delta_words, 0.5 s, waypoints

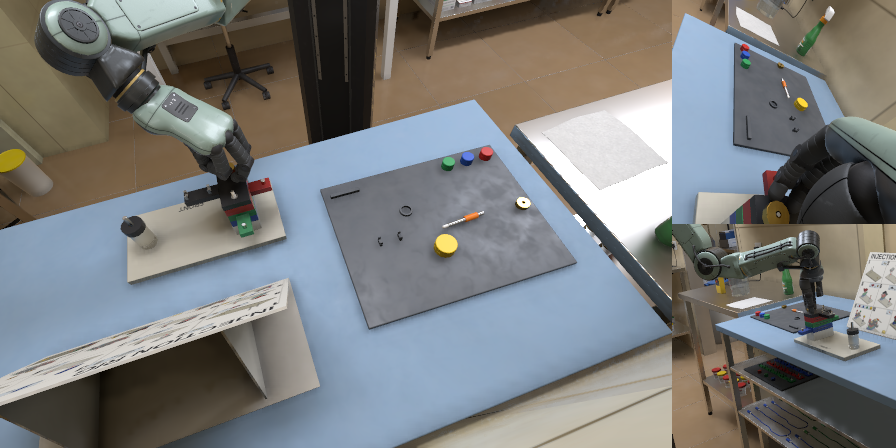R -217 467 415, 1 100 -1, 97 -1 -26, 28, tips 19 32 149, 31 80 150, 8 80 150, -14 49 79. Base. Camera 600, -4 85 53, 100 4 0

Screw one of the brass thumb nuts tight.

R up 1 away 1 tipaway 1 close 4t500503500i500495499m500498500r500500499 B500500500
